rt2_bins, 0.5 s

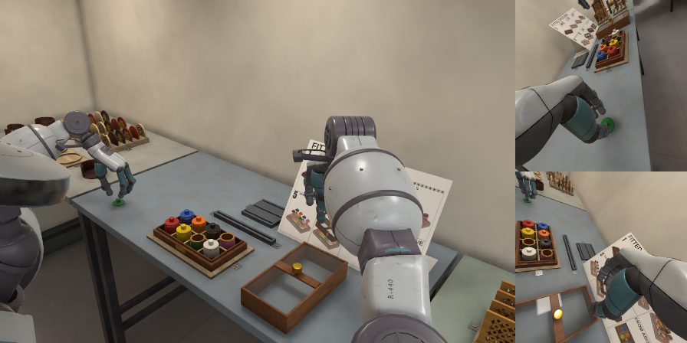R 802 47 1014, 0 0 -100, 45 89 1, 52, tips 21 22 154, 34 94 155, 9 94 155. L 458 684 853, 0 1 -100, -74 67 0, 25, tips 21 -35 153, 30 -80 155, 6 -80 154. Base. Camera 238 -608 1511, 47 77 -43, 86 -51 1

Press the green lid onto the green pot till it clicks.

0 128 128 128 128 128 128 143 128 128 128 128 128 128 128 128 128 128 128 109 128 128 128 230 128 122 128 128 134 128 128 134 128 128 128 128
